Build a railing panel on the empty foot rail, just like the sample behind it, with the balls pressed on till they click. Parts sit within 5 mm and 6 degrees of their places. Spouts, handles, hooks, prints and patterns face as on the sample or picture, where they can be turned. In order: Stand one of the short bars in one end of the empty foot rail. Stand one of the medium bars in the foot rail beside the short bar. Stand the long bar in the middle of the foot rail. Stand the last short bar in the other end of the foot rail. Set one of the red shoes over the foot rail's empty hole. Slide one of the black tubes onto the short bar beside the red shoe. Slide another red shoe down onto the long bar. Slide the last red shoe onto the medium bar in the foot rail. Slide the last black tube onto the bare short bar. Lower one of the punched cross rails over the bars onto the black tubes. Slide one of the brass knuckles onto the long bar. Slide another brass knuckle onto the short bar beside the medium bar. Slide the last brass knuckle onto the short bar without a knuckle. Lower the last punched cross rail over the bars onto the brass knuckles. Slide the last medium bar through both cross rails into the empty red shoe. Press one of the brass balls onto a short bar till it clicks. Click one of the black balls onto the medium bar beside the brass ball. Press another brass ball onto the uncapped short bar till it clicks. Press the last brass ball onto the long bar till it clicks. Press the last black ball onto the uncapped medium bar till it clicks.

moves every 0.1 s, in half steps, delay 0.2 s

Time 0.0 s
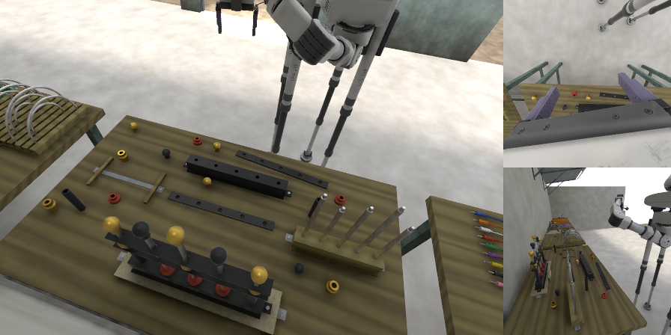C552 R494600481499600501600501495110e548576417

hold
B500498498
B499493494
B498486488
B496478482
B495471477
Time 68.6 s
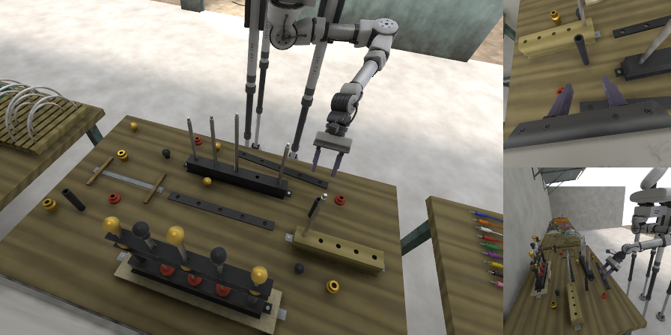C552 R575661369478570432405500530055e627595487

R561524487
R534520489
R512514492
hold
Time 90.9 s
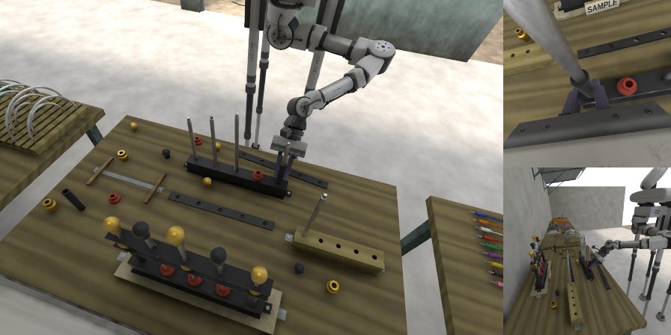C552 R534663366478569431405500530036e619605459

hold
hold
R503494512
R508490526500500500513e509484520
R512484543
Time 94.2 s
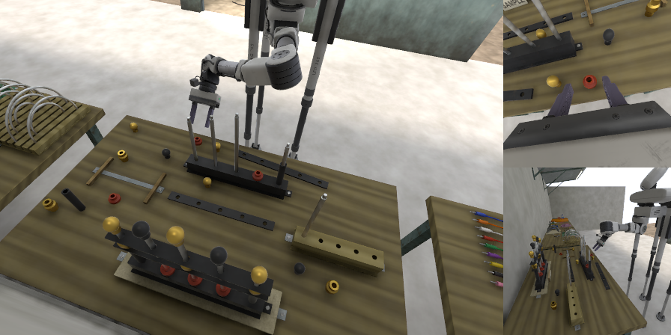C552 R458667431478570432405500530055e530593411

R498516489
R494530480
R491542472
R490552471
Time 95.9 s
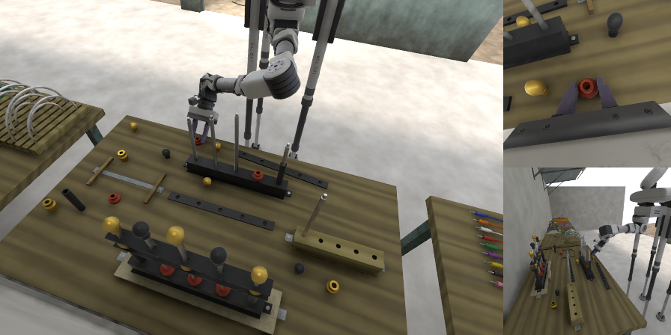C552 R456682423478570432405500530036e529601410

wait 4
R500488500
R502472499
R512446489
R525426480
R541414472e576426508
R551412465e590420518
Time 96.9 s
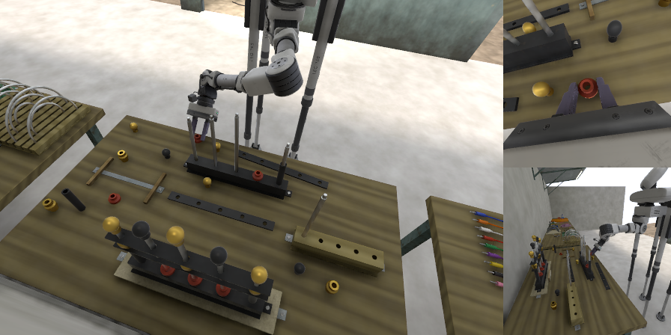C552 R458674422478570432405500530036e535594410

R558412460e604420528
R558414460e615450533
R558412460e621472538
R555412460e620494541
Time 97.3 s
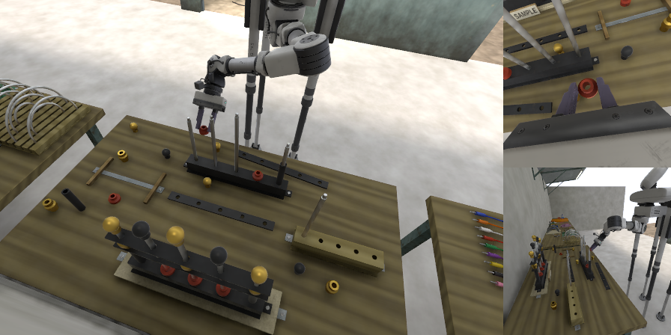C552 R468656415478570432405500530036e557579415

R555412460e614500546
R556412462
R556410462498498501500
R554408463
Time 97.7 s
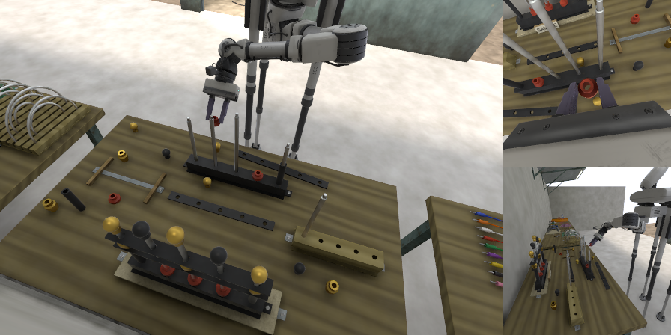C552 R482635406478570432405500531036e581577425

R553410464
R556410464500500500500
R556410464
R551414465
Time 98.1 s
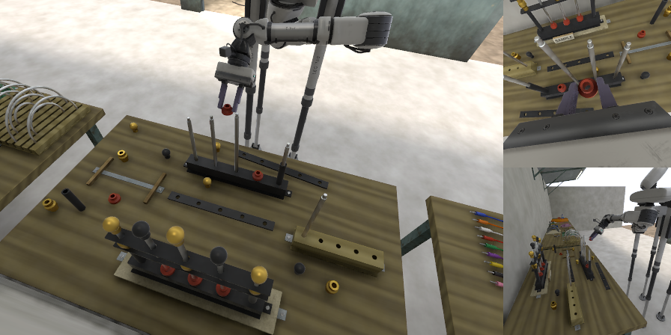C552 R492618399478570432405499530036e596572438

R543430468
R534450472
R520474479
R507494485
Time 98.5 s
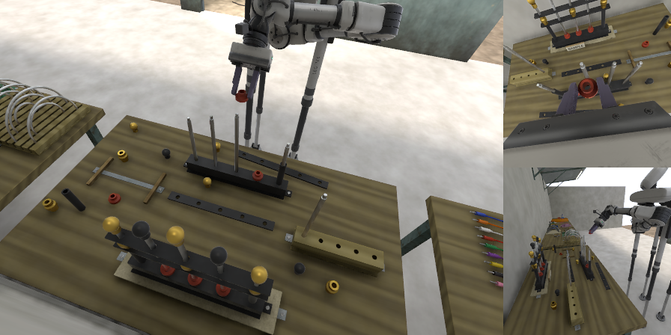C552 R502602393478570432405499530036e604572447

R500502493
hold
hold
hold
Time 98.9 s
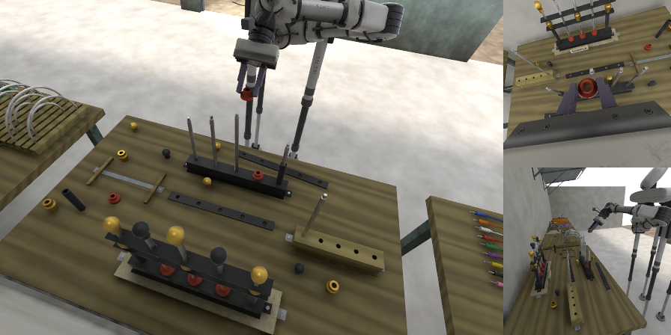C552 R503600390478569432405500530036e604572447

hold
R495502489
R486506476
R475510459
R468512449
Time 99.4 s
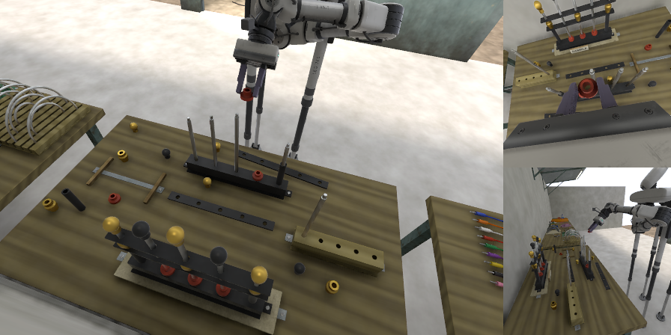C552 R502601388478570432405500530036e603572445

R476516458500500500500
R488522479
R495520493
R497514499
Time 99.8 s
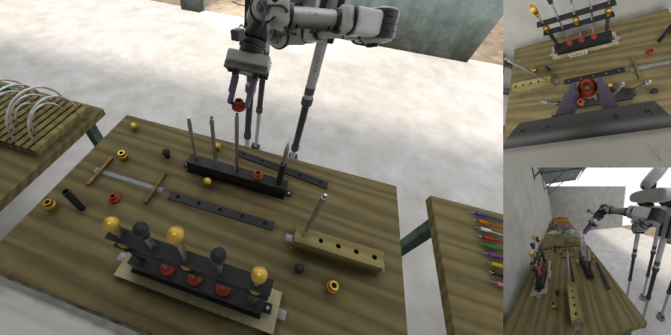C552 R497603380478570432405500530036e598573439

R500514500
R501518502
R501516502
R500512500
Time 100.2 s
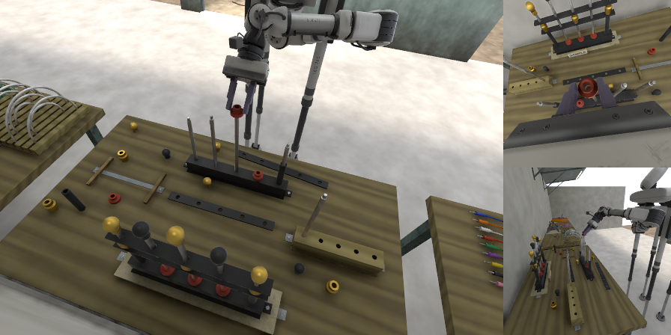C552 R497608380478570432405499530036e598575439

R500508500
hold
hold
hold
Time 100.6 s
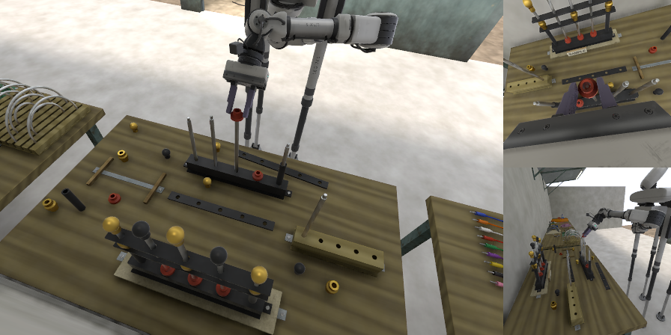C552 R497610379478570432405499530036e598575439

R500512500
R500528500
R500556500
R500580500
R500600500
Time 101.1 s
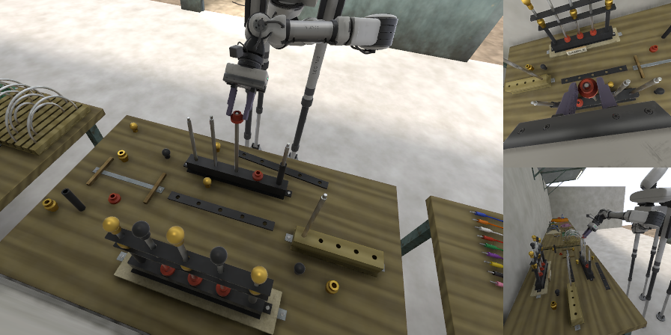C552 R497613379478570432405499530036e598578438

R501608502
R501610502e503556486
R501610502e501556487
R501610502
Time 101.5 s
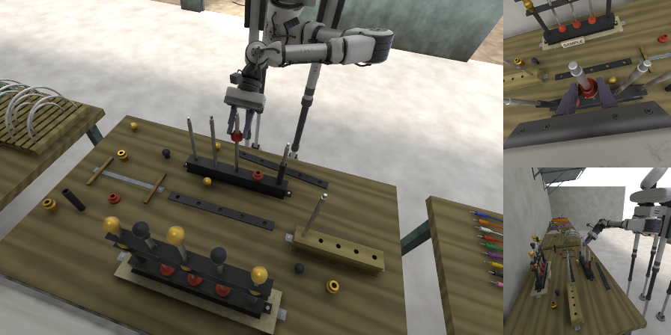C552 R497638379478570432405500530036e599589434

R501608502
R500602500
R502590499e495558496
R503566501e496536498
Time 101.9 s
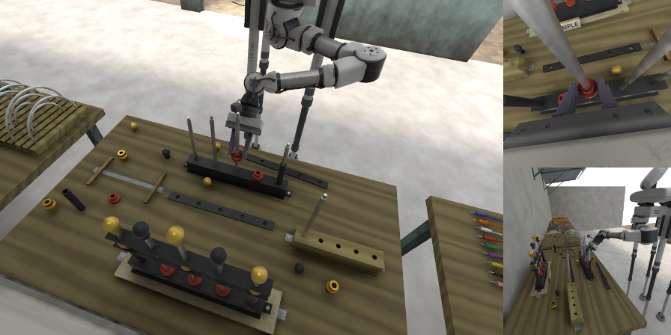C552 R498658379478570432405500530036e598604432

R501540502e500524500
R501518502
hold
hold
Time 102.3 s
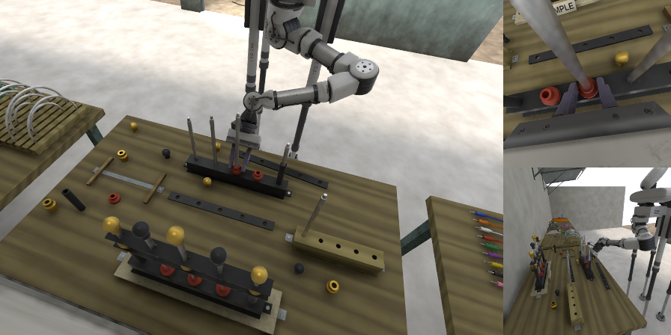C552 R498670379478569431405500530036e598610432

R503500501
R503498501503500501519
hold
R503498501502500499500
hold
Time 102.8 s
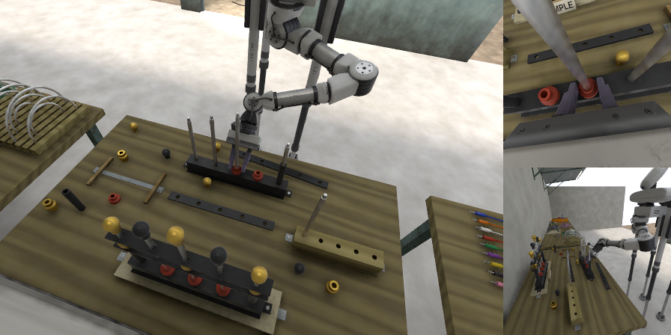C552 R498670379478569432405499530036e598610432

hold
hold
hold
hold
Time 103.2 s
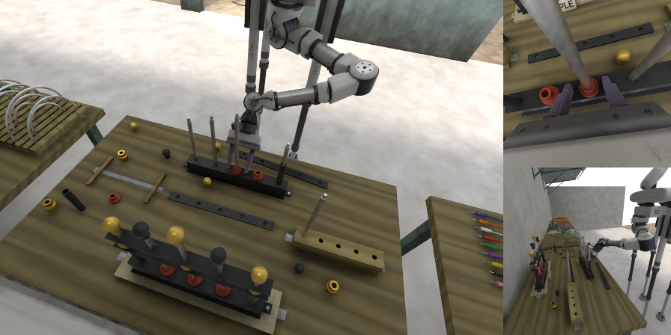C552 R498670379478570432405500530055e598609432

R503494512
R506490527
R512484545
R510480561500498500500e511492512
R490486560502492499500e487504487
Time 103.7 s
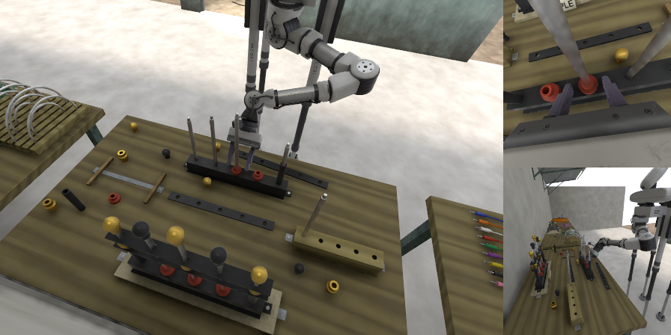C552 R499668383478570432405499530055e600609434

R461496549502484499500e443522452
R429506539504478499500e397538425
R408508532503476501500e363544417
R397506527502476499500e347520418
